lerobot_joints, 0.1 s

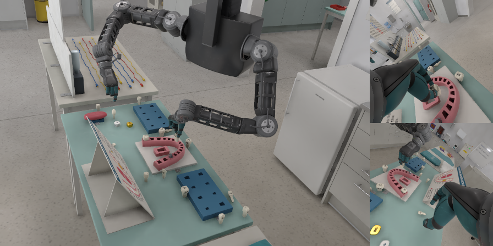R joints 39 89 -56 120 -75 45 138, 414 -318 241, 0 0 -100, 48 88 0, 29, tips 15 17 124, 15 77 125, 6 44 74, -10 40 66. L joints 23 26 -50 111 69 -88 -62, 323 16 134, 0 1 -100, 52 86 0, 5, tips 15 -31 124, 16 -59 125, 7 -45 63, -10 -43 56. Torso joints 465. Base. Camera 1443 750 1082, -71 -44 -55, -58 81 9
{"right_j1.pos": 38.6, "right_j2.pos": 89.1, "right_j3.pos": -55.5, "right_j4.pos": 120.2, "right_j5.pos": -74.7, "right_j6.pos": 45.0, "right_j7.pos": 138.3, "right_grip.pos": 30, "right_thumb_x.pos": 15.2, "right_thumb_y.pos": 16.5, "right_thumb_z.pos": 124.3, "right_index_x.pos": 15.3, "right_index_y.pos": 76.7, "right_index_z.pos": 125.3, "right_middle_x.pos": 6.1, "right_middle_y.pos": 43.5, "right_middle_z.pos": 74.3, "right_ring_x.pos": -9.8, "right_ring_y.pos": 40.1, "right_ring_z.pos": 66.0, "left_j1.pos": 23.3, "left_j2.pos": 26.4, "left_j3.pos": -49.9, "left_j4.pos": 110.6, "left_j5.pos": 69.0, "left_j6.pos": -87.5, "left_j7.pos": -62.5, "left_grip.pos": 6, "left_thumb_x.pos": 15.0, "left_thumb_y.pos": -31.4, "left_thumb_z.pos": 124.0, "left_index_x.pos": 15.7, "left_index_y.pos": -58.6, "left_index_z.pos": 125.2, "left_middle_x.pos": 6.6, "left_middle_y.pos": -45.0, "left_middle_z.pos": 62.7, "left_ring_x.pos": -9.9, "left_ring_y.pos": -42.8, "left_ring_z.pos": 55.7, "t1.pos": 465.4, "forward.pos": 0.0, "left.pos": 0.0, "turn_left.pos": 0.0}

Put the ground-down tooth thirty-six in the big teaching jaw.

{"right_j1.pos": 38.6, "right_j2.pos": 89.1, "right_j3.pos": -55.5, "right_j4.pos": 120.2, "right_j5.pos": -74.6, "right_j6.pos": 44.9, "right_j7.pos": 138.2, "right_grip.pos": 30, "right_thumb_x.pos": 15.2, "right_thumb_y.pos": 17.0, "right_thumb_z.pos": 124.4, "right_index_x.pos": 15.3, "right_index_y.pos": 76.8, "right_index_z.pos": 125.3, "right_middle_x.pos": 6.1, "right_middle_y.pos": 43.6, "right_middle_z.pos": 74.6, "right_ring_x.pos": -9.8, "right_ring_y.pos": 40.1, "right_ring_z.pos": 65.3, "left_j1.pos": 28.0, "left_j2.pos": 16.2, "left_j3.pos": -55.4, "left_j4.pos": 102.4, "left_j5.pos": 67.5, "left_j6.pos": -89.8, "left_j7.pos": -65.8, "left_grip.pos": 0, "left_thumb_x.pos": 16.0, "left_thumb_y.pos": -42.2, "left_thumb_z.pos": 121.1, "left_index_x.pos": 16.8, "left_index_y.pos": -48.5, "left_index_z.pos": 121.8, "left_middle_x.pos": 6.5, "left_middle_y.pos": -45.0, "left_middle_z.pos": 62.6, "left_ring_x.pos": -9.9, "left_ring_y.pos": -42.9, "left_ring_z.pos": 55.6, "t1.pos": 465.2, "forward.pos": 0.0, "left.pos": 0.0, "turn_left.pos": 0.0}
